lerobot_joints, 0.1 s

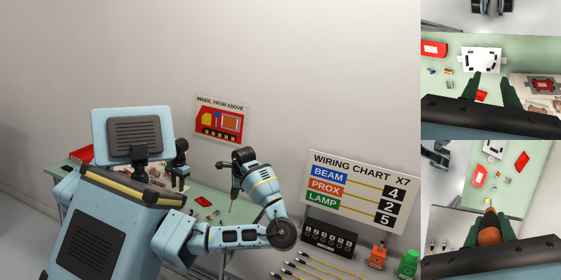R joints 152 71 -75 123 -63 101 119, 385 -292 250, 26 21 -94, 81 48 33, 30. L joints 143 17 -87 105 113 -93 78, 410 12 151, -1 -1 -100, 19 98 -1, 40. Torso joints 337. Base. Camera -697 -748 979, 81 44 -40, 50 -86 6
{"right_j1.pos": 151.9, "right_j2.pos": 70.8, "right_j3.pos": -75.1, "right_j4.pos": 123.2, "right_j5.pos": -62.6, "right_j6.pos": 100.7, "right_j7.pos": 119.3, "right_grip.pos": 27, "left_j1.pos": 143.3, "left_j2.pos": 16.6, "left_j3.pos": -87.1, "left_j4.pos": 104.6, "left_j5.pos": 112.7, "left_j6.pos": -93.0, "left_j7.pos": 78.4, "left_grip.pos": 36, "t1.pos": 336.8, "forward.pos": 0.0, "left.pos": 0.0, "turn_left.pos": 0.0}

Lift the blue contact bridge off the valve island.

{"right_j1.pos": 151.9, "right_j2.pos": 70.7, "right_j3.pos": -75.1, "right_j4.pos": 123.1, "right_j5.pos": -62.6, "right_j6.pos": 100.7, "right_j7.pos": 119.4, "right_grip.pos": 0, "left_j1.pos": 143.3, "left_j2.pos": 16.7, "left_j3.pos": -87.1, "left_j4.pos": 104.7, "left_j5.pos": 112.7, "left_j6.pos": -93.0, "left_j7.pos": 78.4, "left_grip.pos": 36, "t1.pos": 336.8, "forward.pos": 0.0, "left.pos": 31.6, "turn_left.pos": -0.1}
